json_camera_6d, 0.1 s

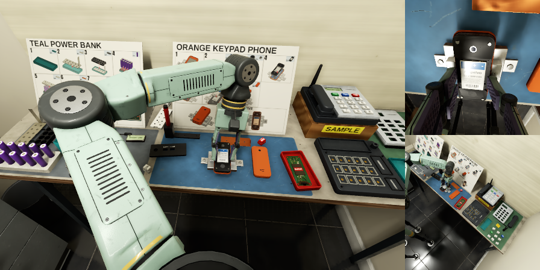R 65 55 604, -12 88 46, 99 12 2, 44. Base. Head 4 45. Camera 1320, 0 -70 -71
{"arm": {"position": [0.065, 0.055, 0.604], "rotation": [0.039, -0.462, 0.886, 0.992, 0.122, 0.020], "gripper": 0.044}, "base": [0.000, 0.000, 0.000], "head": [0.065, 0.790]}

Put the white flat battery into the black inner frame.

{"arm": {"position": [0.065, 0.054, 0.602], "rotation": [0.039, -0.461, 0.886, 0.992, 0.123, 0.020], "gripper": 0.044}, "base": [0.000, 0.000, 0.000], "head": [0.064, 0.789]}
